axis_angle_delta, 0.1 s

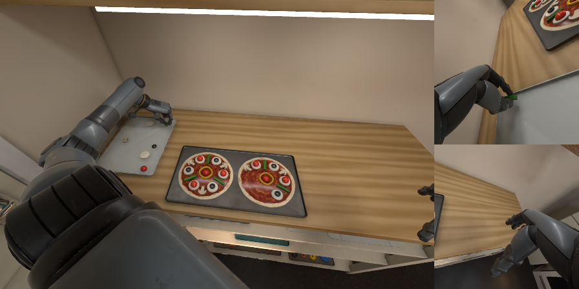R 488 -224 1094, 0 0 -100, 99 -12 0, 96, tips 17 -13 122, 29 106 123, 6 107 125, -18 107 121. L 466 642 906, 15 7 -99, -78 62 -7, 0, tips 16 -34 123, 24 -56 125, 6 -44 66, -13 -41 59. Base. Head 38 48. Camera 112 49 1451, 53 41 -74, 62 -79 0

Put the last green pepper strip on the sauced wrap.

right position: 0.0 0.0 0.0
left position: -0.3 -3.5 1.0; rotation: 0.00 0.00 -1.00 4.5; thumb: 0.1 -0.6 -0.2; index: -0.1 0.5 -0.2; middle: 0.0 0.0 0.0; ring: 0.0 0.0 0.0
base: 0.0 0.0 0.0
head: -0.1 0.0
